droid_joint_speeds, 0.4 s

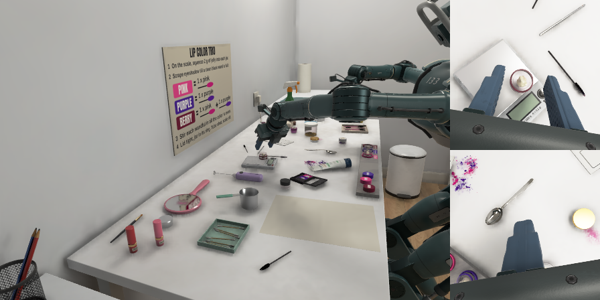R joints 99 75 -92 128 -89 60 10, 426 -212 142, 40 40 -83, 70 -71 -1, 0. L joints 97 28 -109 76 -81 36 2, 646 67 78, 46 -45 -76, -70 -71 0, 46. Torso joints 259. Base. Camera 296 1169 458, 40 -86 -32, -91 -41 -5

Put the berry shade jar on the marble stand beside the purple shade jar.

[0.00, 0.00, 0.00, 0.00, 0.00, 0.00, 0.00, 1.00, -0.16, -0.11, -0.02, -0.16, -0.06, -0.12, -0.03, 0.61, 0.000, 0.000, 0.000, 0.000]
